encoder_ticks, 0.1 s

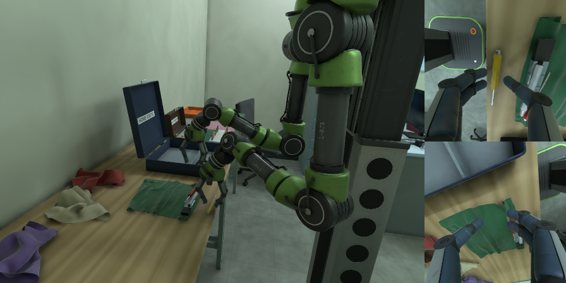R joints -12 -7 125 -13 -80 -153, 462 -154 932, 2 10 -99, -97 26 0, 40, tips 0 -29 146, 12 28 147, -12 28 147. L joints -46 -14 118 -27 -74 -136, 350 11 854, 0 0 -100, 100 -5 0, 27, tips 0 23 146, 12 -22 146, -12 -21 146. Torso joints 663. Base. Camera 219 847 1356, 15 -94 -31, -98 -18 5
1916,1972,3466,1904,1142,303,40,0,-29,146,12,28,147,-12,28,147,1526,1888,3391,1742,1203,495,27,0,23,146,12,-22,146,-12,-21,146,663,0,0,2048

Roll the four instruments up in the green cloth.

1916,1972,3466,1904,1142,303,41,0,-29,146,12,28,147,-12,28,147,1526,1885,3371,1739,1223,506,28,0,23,146,12,-22,147,-12,-22,146,663,0,0,2048
